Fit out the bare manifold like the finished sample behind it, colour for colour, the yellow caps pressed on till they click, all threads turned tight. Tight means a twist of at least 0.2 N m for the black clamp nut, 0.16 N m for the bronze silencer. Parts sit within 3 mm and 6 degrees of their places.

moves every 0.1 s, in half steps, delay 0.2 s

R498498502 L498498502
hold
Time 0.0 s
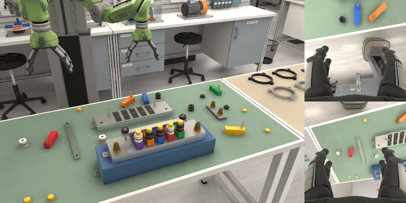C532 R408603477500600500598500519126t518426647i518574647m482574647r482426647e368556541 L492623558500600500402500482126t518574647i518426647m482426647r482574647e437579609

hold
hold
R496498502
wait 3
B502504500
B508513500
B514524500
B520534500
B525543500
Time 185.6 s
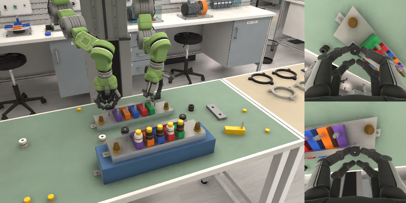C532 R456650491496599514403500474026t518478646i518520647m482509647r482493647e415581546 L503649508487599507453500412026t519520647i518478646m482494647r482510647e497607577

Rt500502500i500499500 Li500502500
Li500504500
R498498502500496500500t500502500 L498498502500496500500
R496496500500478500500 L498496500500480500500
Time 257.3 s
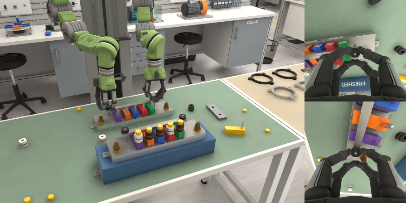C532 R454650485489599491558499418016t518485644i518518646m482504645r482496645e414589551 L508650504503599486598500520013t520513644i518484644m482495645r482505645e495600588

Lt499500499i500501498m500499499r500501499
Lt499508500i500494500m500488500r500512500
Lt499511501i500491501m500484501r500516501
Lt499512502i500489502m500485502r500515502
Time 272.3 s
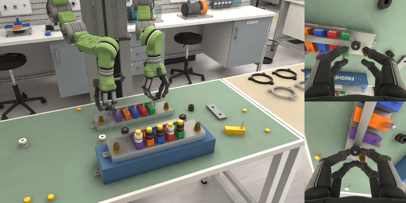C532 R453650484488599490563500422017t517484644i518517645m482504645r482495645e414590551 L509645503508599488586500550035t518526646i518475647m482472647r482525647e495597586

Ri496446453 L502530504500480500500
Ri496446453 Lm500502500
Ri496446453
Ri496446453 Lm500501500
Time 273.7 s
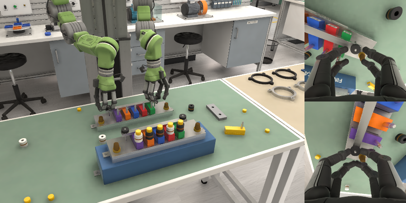C532 R453650484488599490562500422017t518484645i518517645m482504645r482495645e414590551 L510650503510599489573500569034t518525646i518475646m482475646r482525647e495598586

Ri496446453 Lt500496500i500504500m500505500r500495500
Ri496446453
Ri496446453 Lt500496500i500504500r500495500
Ri496446453 Lt500496500i500504500m500505500r500495500
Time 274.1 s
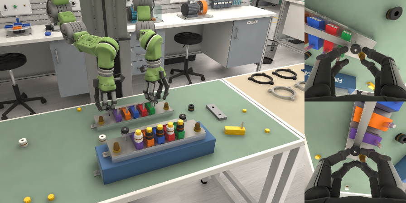C532 R453650484488599490562500422017t518484644i518517645m482504645r482495645e414590551 L510650503510599489573500569031t518523646i518476646m482477646r482523647e495598586

Ri496446453 Lt500496500i500504500m500505500r500495500
Ri496446453 Lt500496500i500504500r500495500
Ri496446453 Lt500501500i500504500m500505500r500495500
Ri496446453 Li500501500m500505500r500495500
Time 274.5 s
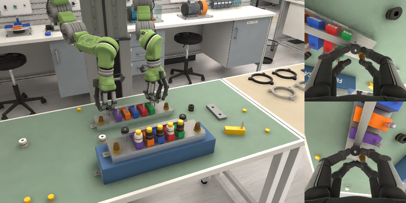C532 R453650484488599490562500422017t519484644i518517645m482504645r482495645e414590551 L510650503510599490573500569024t518519647i518480646m482483646r482517647e495598586

Ri496446453 Li500499500r500495500
Ri496446453 Lm500505500r500495500
Ri496446453 Lm500505500r500495500
Ri496446453 Lm500505500r500495500
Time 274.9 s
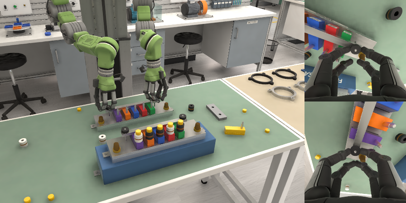C532 R453650484488599490562500422017t519484644i518517645m482504645r482495645e414590551 L510650503510599490573500569024t518521647i518481646m482488646r482511647e495598586

Ri496446453 Lm500505500r500495500
Ri496446453 Lt500499499i500500501m500501499r500499499
Ri496446453 Lt500481492i500525489m500524485r500476485
Ri496446453 Lt500465480i500546470m500543463r500457463
Ri496446453 Lt500457470i500555452m500551446r500450445
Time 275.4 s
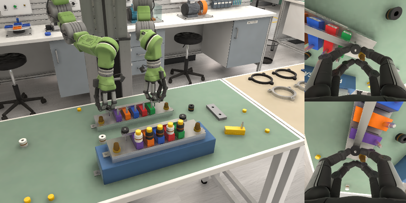C532 R453650484488599490562500422017t519484644i518517645m482504645r482495645e414590551 L510650503510599490573500569024t518520646i518480646m482493647r482507647e495598586

Ri496446453 Lm500549448r500451447
R502496502500508498500i496446453 L500498500498502500500m500549449r500451448
R500496502500516498500i496446453 L500498500498508500500
R500496502500520500500i496446453 L498498500500516498500
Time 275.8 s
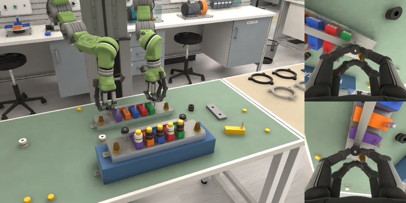C532 R453650484488599491562500422017t519484644i518517645m482504645r482495645e414590551 L510650503510599490573499569017t518516645i518483645m482496644r482504644e495598586

R500496502500522500500i496446453 L496498498500524498500
R500496502500516498500i496446453 L496498498500524500500
R500496502500510498500i495446453 L498498500500518500500
Ri495446453 L498498500500510500500
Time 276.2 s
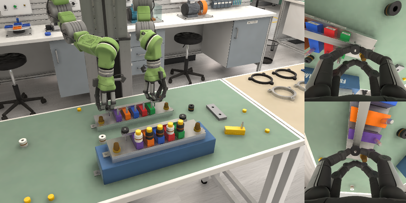C532 R453650484487599492553500415017t518484645i518517645m482504645r482495645e414589551 L510650503510599488580499560017t518516644i518483645m482496644r482504644e495598586

Ri495446453
Ri495446453
Ri495446453 L498498502500502500500
Ri495446453
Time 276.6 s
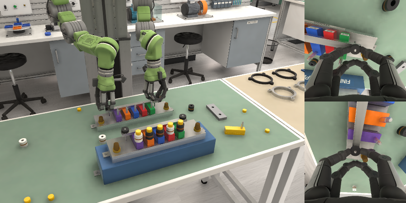C532 R453650485487599492550500413017t518484645i518517645m482504645r482495645e414589551 L510650503508599487585500553017t519516644i518483645m482496644r482504644e495598587

Ri495446453 Lt499460472
R502496502500508500500i495446453 L498498502500506500500
R500496502500518500500i495446453 L498498500500512500500
R500496502500522500500i495446453 L496498500500522500500
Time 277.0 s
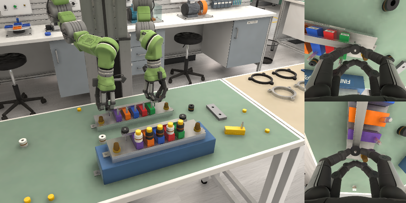C532 R453650485487599492550500413017t518484645i518517645m482504645r482495645e414589551 L510650503508599487585500553017t519516644i518483645m482496644r482504644e495598587

R500496502500522500500i495446453 L496498500500530500500
R500496502500518498500i495446453 L496498500500530500500
Ri495446454 L496498500500522500500
Ri495447454 L498498500500514500500
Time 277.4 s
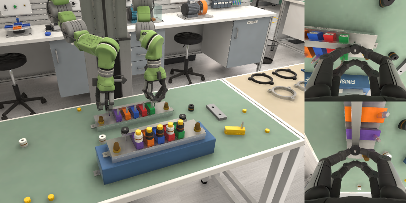C532 R452650485486599494541500409017t518484645i518517645m482504645r482495645e415588550 L509650503507599486590500543017t520516644i518483645m482496644r482504644e495599587

Ri495447454
Ri495447454
Ri495447454
Ri495447454
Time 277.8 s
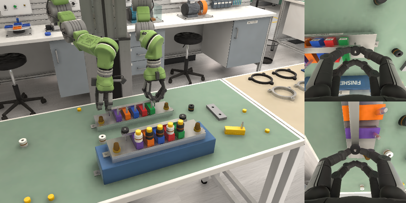C532 R452650485486599494536500407016t519485644i518517645m482504645r482495645e415587550 L508650503505599486595499531016t519516644i518484644m482496644r482504644e495599587

Ri495447454 Lt499478489i501533482m500531479r500469479
Ri495447454 Lt500499500i500501500m500501500r500499500
Ri495447454 Lt500501500i500499500m500499500r500501500
Ri495447454 Lt500501500i500499500
Ri495447454 Lt500501499i500499500m500499499r500501499
Rt501540471i495447454 L502498500t500501499i500499499m500499499r500501499
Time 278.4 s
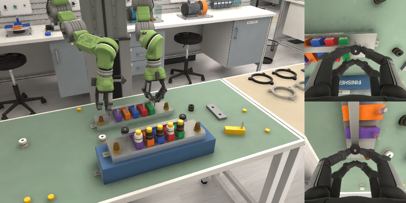C532 R452650485486599495536500407016t519484644i518516645m482504645r482495645e415587550 L508650503505599486595499530022t520519645i518482645m482493645r482507645e495599587

Ri495447455 Lt499507501i500493501m500489501r500511501
Ri495447455 Lt499509501i500491501m500484502r500516501
Ri495447455 Lt499509502i500494502m500485502r500515502
Ri495447455 Lt499503501i500498501m500489501r500510501
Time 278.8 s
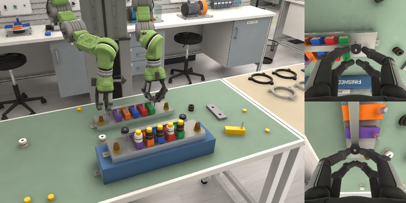C532 R452650485486599495536500407016t520484644i518516645m482504645r482495645e415587550 L508650502505599486595499530030t519524645i518478645m482488645r482512645e495599587

Ri495447455 L502490502500492500500t500498501m500491501
Ri495447455 L504474502500480500500t500495500m500491501
Ri495447455 L506470504500466500500i500501500m500492501
Ri495447455 L506482504500452500500m500493501
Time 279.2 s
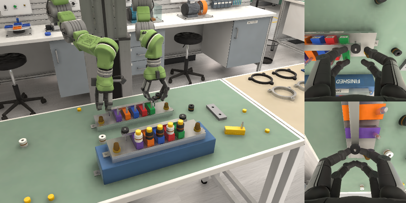C532 R452650485486599495536500407016t520484644i518516645m482504645r482495645e415587550 L508648503506599486594499535038t518528647i518474647m482478646r482524646e495599587

Ri495447455 L508504503500452500500m500500501
Ri495447455 L508526505500464500500m500503500
Ri495447455 L504530504498480502500
Ri495447455 L502516504498492500500
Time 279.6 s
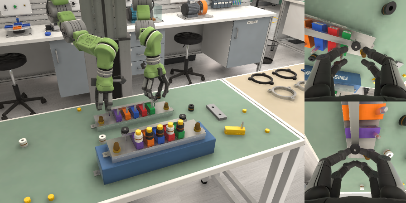C532 R452650485486599495536500407016t520484644i518516645m482504645r482495645e415587550 L510647503510599489578499562034t518525647i518475647m482472647r482525646e495596586

Ri495447455
Ri495447455
Ri495447455
Ri495447455 L502502504502502502500
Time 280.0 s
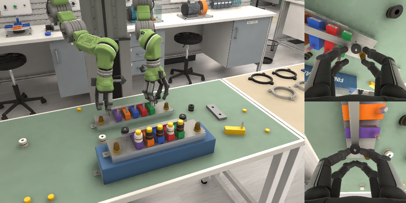C532 R452650485486599495536500407016t520484644i518516645m482504645r482495645e415587550 L510650503511599488574500567034t518525647i518475647m482475646r482525646e495597586

Ri495447455 L504502504
Ri496447455 L504504504
Ri496447455
Ri496447455 L502502504
Ri496447455
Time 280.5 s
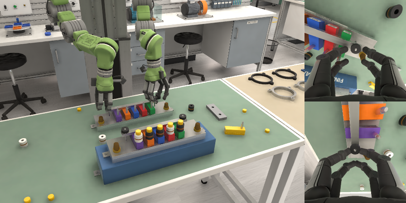C532 R452650485486599495536500407016t520484644i518516645m482504645r482495645e415587550 L510650503510599489574500567034t518525647i518475647m482475646r482525646e495597586

Rt499540471i496447455
Ri496447455
Ri496447455 Lm500500501
Ri496447455 Lt500495500i500505500m500504500r500495500
Rt501540471i496447455 Lm500505500
Ri496447455 Lt500495500i500505500m500506500r500495500
Ri496447455 Lt500495500i500505500m500505500r500495500
Ri496447455 Lt500495500i500505500m500505500r500495500
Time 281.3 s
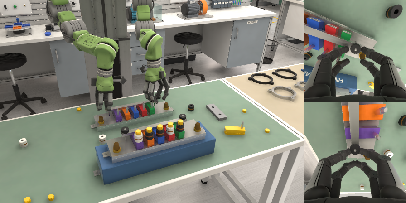C532 R452650485486599495536500407016t519484644i518516645m482504645r482495645e415587550 L510650503510599489574500567027t518521647i518478647m482478647r482521647e495597586

Ri496447455 Lt500501500i500505500m500505500r500495500
Ri496447455 Lt500501500i500501500m500505500r500495500
Ri496447455 Li500500499m500505500r500495500
Ri496447455 Li500499500m500505500r500495500
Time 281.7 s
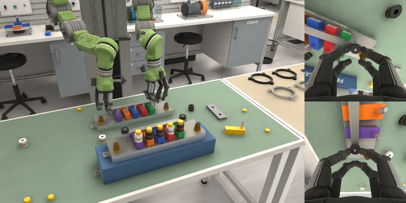C532 R452650485486599495536500407016t519484644i518516645m482504645r482495645e415587550 L510650503510599489574500567023t518520647i518481647m482484647r482516647e495597586

Ri496447455 Lm500505500r500495500
Ri496447455 Lm500505500r500495500
Ri496447455 Lm500506500r500495500
Ri496447455 Lm500506500r500495500
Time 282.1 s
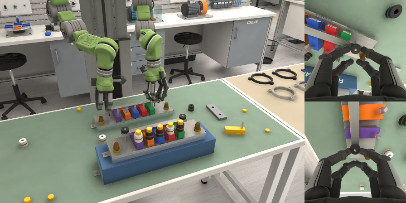C532 R452650485486599495536500407016t519484644i518516645m482504645r482495645e415587550 L510650503510599489574500567024t518520647i518480646m482489647r482510647e495597586

Ri496447455 Lt500489496i500513496m500513494r500488494
Ri496447455 Lt500471486i500537480m500535475r500465475
Ri496447455 Lt500459472i500553458m500548451r500452451
Ri496447455 L502500502500504500500t500457468i500555451m500549445r500450445
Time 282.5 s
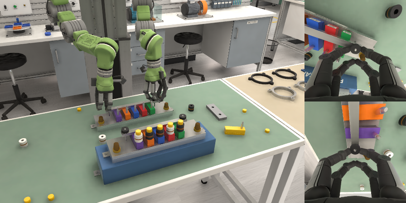C532 R452650485486599495536500407016t519484644i518516645m482504645r482495645e415587550 L510650503510599489575500567021t518518646i518482646m482495647r482506646e495597586

Ri496447455 L500500502500510500500t500457468m500550445r500450446
Ri496447455 L500498500500516500500t500458470i500555452m500549447r500451448
Ri496447455 L498498500500524502500
Ri496447455 L498498500500524502500
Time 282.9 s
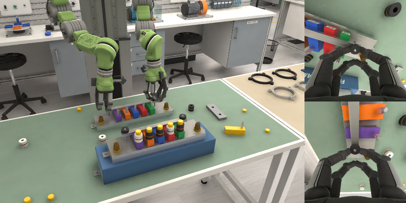C532 R452650485486599495536500407016t519484644i518516645m482504645r482495645e415587550 L510650503510599489577499564017t518516645i518482645m482496645r482504644e495597586

Ri496447455 L498498500498518500500
Ri496447455 L500498502498510500500
Ri496447455 L500498502500506500500
Ri496447455
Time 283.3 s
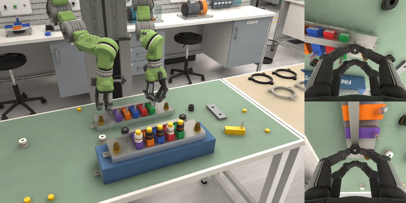C532 R452650485486599495536500407016t519484644i518516645m482504645r482495645e415587550 L510650503507599488586500551017t519516645i518483645m482496645r482504644e495598586

Ri496447455
Ri496447455
Ri496447455 L500498502500506500500
Ri496447455 L498498502500516500500
Ri496447455 L498498502500520500500
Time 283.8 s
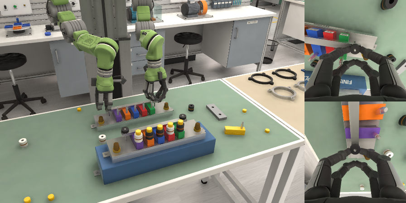C532 R452650485486599495536500407016t519484644i518516645m482504645r482495645e415587550 L510650503507599488587500550017t519516645i518483645m482496645r482504644e495598586

Ri496447455 L498498502500520500500
Ri496447455 L498498502500516500500
Ri496447455
Ri496447455
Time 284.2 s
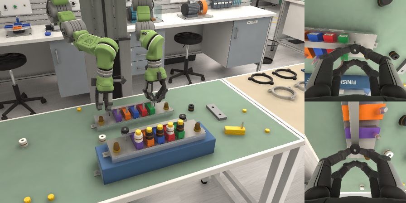C532 R452650485486599495536500407016t519484644i518516645m482504645r482495645e415587550 L509650502506599487591500541017t520516645i518482645m482496645r482504644e495598586

Ri496447455
Ri496447455
Ri496447456 L500498502500508502500
Ri496447456 L500498502500518502500i501555451
Ri496447456 L498498502500522500500
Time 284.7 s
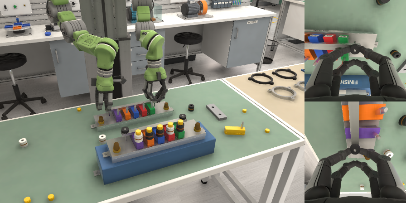C532 R452650485486599495536500407016t519484644i518516645m482504645r482495645e415587550 L509650502506599487593500537017t520516645i518482645m482496645r482504644e495598586

Ri496447456 L498498502500522500500
Ri496447456 L500498502500518500500
Ri496447455 L502498500
Ri496447455 Lt498460471i501555451
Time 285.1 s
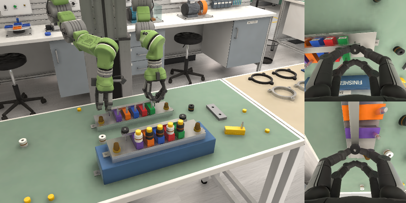C532 R452650485486599495536500407016t519484644i518516645m482504645r482495645e415587550 L508650503504599487597500526017t520516645i518482645m482496645r482504644e495599587

Ri496447455 Li501555452
Ri496447455e502506500 Li501555452e500510498
Ri496447455 Lt499460472i501555452
Ri496447455 Li501555451
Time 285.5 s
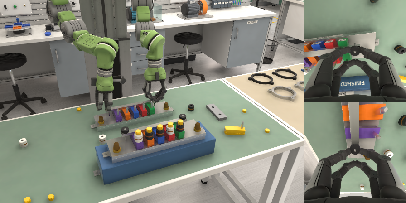C532 R452650485486599494536500407016t519484644i518516645m482504645r482495645e415587550 L508650503503599487598500522016t519515645i518483645m482496645r482504644e495599587

Ri496447455 Li501555451
Rt500523488i497467483m500467477r500533478 Lt500477489i501535481m500532478r500468478
Rt500499500i500499500m500499500r500501500 Lt499500500i500501500m500501500r500499500
Ri500501500m500501500r500499500 Lt500501500i500499500m500499500r500501500
Rt500499500m500501500 Lt499501500i500499500r500501500
Rt500500499i500501499m500501499r500499499 Lt500501499i500499500m500499499r500501499
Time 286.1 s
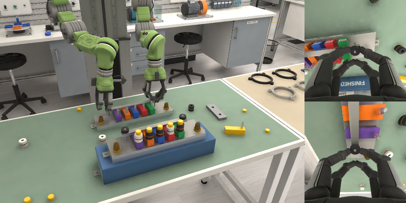C532 R452650485486599494536500407017t519484645i518517645m482504646r482495645e415588550 L508650503503599487598500522017t519515645i518483645m482496645r482505645e495599587

Rt500500499i500502500m500501499r500499499 Lt500502499m500499499r500501499
Rt500493500i500509501m500512500r500488500 Lt500509500i500493500m500488500r500512500
Rt500488501i500511501m500519501r500482501 Lt500510501i500492500m500484501r500516501
Rt500488501i500508501r500483501 Lt500507502i500490501m500485502r500515502
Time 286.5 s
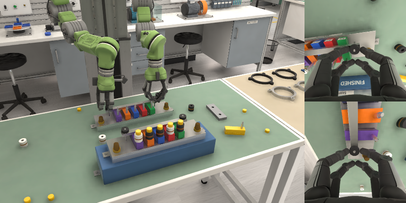C532 R453650485487599495536500407024t519479645i518519645m482507646r482492646e415588550 L509650502503599486598500521024t519518645i518478646m482493645r482508645e495599586

Rt500495501i500502501 Lt500501501i500492501m500490501
Rt500502501m500505500 Lt500498501i500493502
Rt500505500r500498500 Lm500496500r500502500
Rt500505500
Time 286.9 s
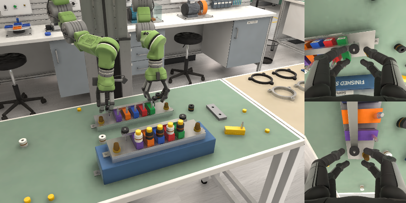C532 R453650485487599495536500407044t519468646i518528646m482524647r482476646e415588550 L509650502503599486598500522039t519527646i518472646m482479646r482522646e495599586

hold
R498490502 L498494500
R498474502 L498480500i500497501
R488456495 L502456498i500502500
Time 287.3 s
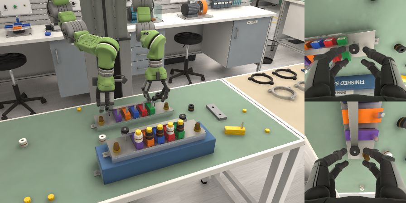C532 R453650485487599495535500407038t519473646i518527647m482527647r482474646e415588550 L509650502503599486598500522040t519525647i518469646m482475647r482524647e495599586

R469442486 L510432495500498500500i500505499m500501500
R442452472500498502500 L529428484500492500500i500507499
R419486460 L554440466500486500500i500506499
R406510451498498502500 L565456457500484500500i500504500
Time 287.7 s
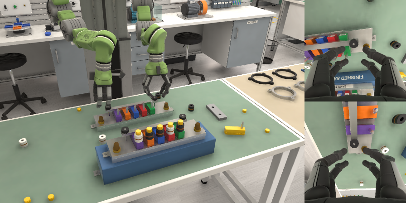C532 R451643484487599495536500407038t519473646i518527647m482527647r482473646e414585550 L509643502503599486598500522042t519525647i518468647m482474647r482525647e495596584

R402516447498496504500 L561466461500486500500
R402516449 L546476473500488498500
R402516453498498502500 L529484484500492498500i500501500
R402516453496498502500 L514490495
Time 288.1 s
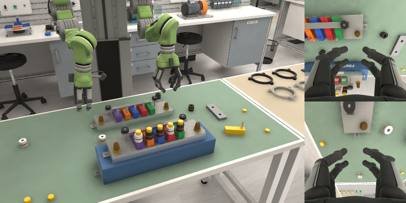C532 R433641475486599494537500407038t519473646i518527647m482527647r482473646e409586547 L521632494504599487595501531035t519525647i518474646m482475646r482525647e500591573

R402516453496496504500 L504494500
R402516451 L500498502
R402516449498496502500
R404516449
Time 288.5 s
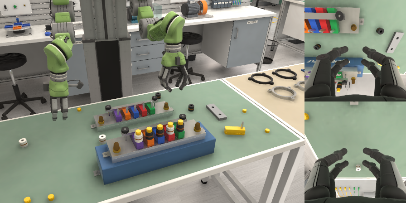C532 R409645462484598493540500408038t519473646i518527647m482527647r482473646e404588542 L527629491505599487593500536034t519525647i518475647m482475646r482525647e501589569

R406516451496498504500
R408514453496498504500
R421514460498496502500
R444514472
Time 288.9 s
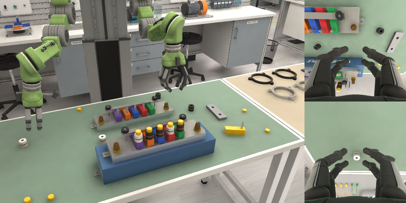C532 R388649451483598492541500409038t519473646i518527647m482527647r482473646e398588533 L527629491505599487593500536034t519525647i518475647m482475646r482525647e501590569

R473516488
R494516498498500502500
hold
R502502502
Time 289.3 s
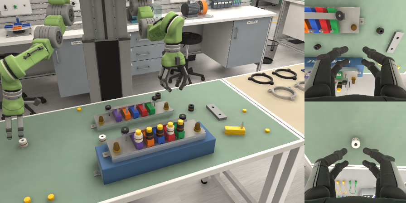C532 R375652444482598492543500410038t519473646i518527647m482527647r482473646e393587527 L526629491505599487593500536034t519525647i518475647m482475646r482525647e501590569

R502500500498500500500
hold
hold
hold
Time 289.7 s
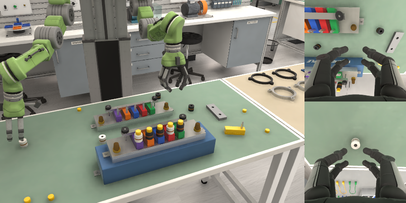C532 R375654444482598491543500410038t519473646i518527647m482527647r482473646e393588527 L527629491505599487593500536034t519525647i518475647m482475646r482525647e501590569

hold
R500498504
hold
R500498504
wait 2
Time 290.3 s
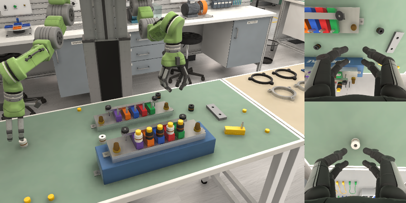C532 R375654444482598491543500410038t519473646i518527647m482527647r482473646e393588527 L527629491505599487593500536034t519525647i518475647m482475646r482525647e501590569

hold
R500510500 L502498502
R500522500
R498532500
R498536500500498502500
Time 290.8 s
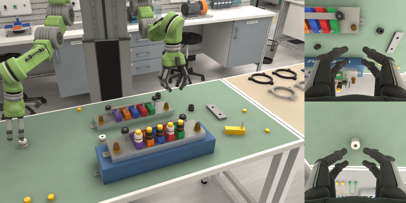C532 R375655444482598491543500410038t519473646i518527647m482527647r482473646e393588527 L527629491505599487593500536034t519525647i518475647m482475646r482525647e501590569

R500528502
R500518502
R500508502
hold
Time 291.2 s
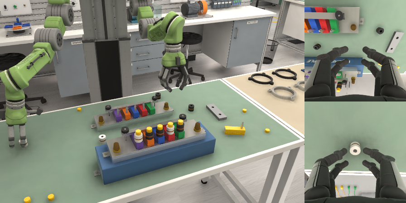C532 R375662444481598491544501410038t519473646i518527647m482527647r482473646e393590526 L527629491505599487593500536034t519525647i518475647m482475646r482525647e501590569

hold
R502500502
R502500504
hold
hold
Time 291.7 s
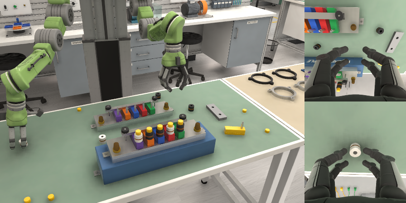C532 R375663444481598491544500410038t519473646i518527647m482527647r482473646e393590526 L527629491505599487593500536034t519525647i518475647m482475646r482525647e501590569

R500498502t500506500i500496500
Ri500497501
Rt500506500i500497501
Ri500496500
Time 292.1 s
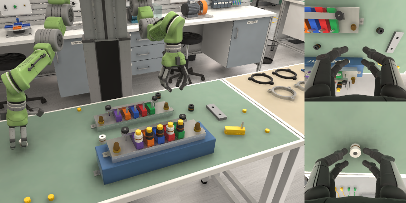C532 R375663444481598491544500410033t519476646i518526647m482527647r482473646e393590526 L527629491505599487593500536034t519525647i518475647m482475646r482525647e501590569

Ri500495500
Ri500495500
Ri500495500
Ri500494499
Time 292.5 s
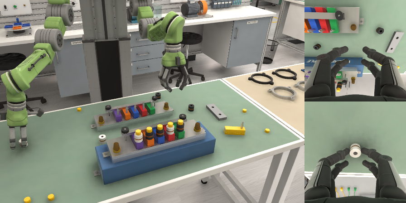C532 R375663444481598491544500410025t519480646i518521648m482527647r482473646e393590526 L527629491505599487593500536034t519525647i518475647m482475646r482525647e501590569

Rt499501500i500493498
Rt499502500i500493498
Rt499504500i500493498
Rt500505499i500493498
R500496502498500498500t500507498
